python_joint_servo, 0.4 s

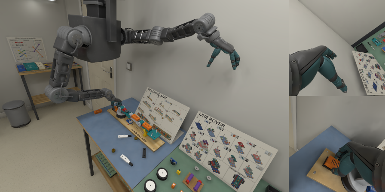R joints -5 28 -79 106 -5 -41 8, 89 60 893, 0 -2 -100, 26 96 -2, 25, tips 15 26 124, 24 66 125, 6 66 124, -10 42 57. L joints 95 -7 -63 27 34 -73 28, 790 54 1451, 14 25 -96, -99 2 -14, 96, tips 15 12 123, 21 -106 124, 4 -106 125, -13 -107 122. Torso joints 624. Base. Camera 771 -719 1591, -40 78 -47, 86 50 10
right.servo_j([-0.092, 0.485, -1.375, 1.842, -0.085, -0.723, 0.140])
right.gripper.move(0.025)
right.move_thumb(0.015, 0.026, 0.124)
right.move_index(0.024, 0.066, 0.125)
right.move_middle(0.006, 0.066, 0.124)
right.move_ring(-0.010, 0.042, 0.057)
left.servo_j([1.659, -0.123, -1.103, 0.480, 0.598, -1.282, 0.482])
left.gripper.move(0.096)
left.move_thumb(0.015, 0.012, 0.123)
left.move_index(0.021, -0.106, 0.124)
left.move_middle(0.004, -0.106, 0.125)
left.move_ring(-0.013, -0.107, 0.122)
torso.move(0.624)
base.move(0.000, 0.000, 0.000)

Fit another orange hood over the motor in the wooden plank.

right.servo_j([-0.093, 0.487, -1.374, 1.864, -0.083, -0.757, 0.136])
right.gripper.move(0.010)
right.move_thumb(0.017, 0.052, 0.115)
right.move_index(0.022, 0.053, 0.121)
right.move_middle(0.005, 0.054, 0.120)
right.move_ring(-0.010, 0.041, 0.057)
left.servo_j([1.661, -0.125, -1.102, 0.476, 0.598, -1.281, 0.481])
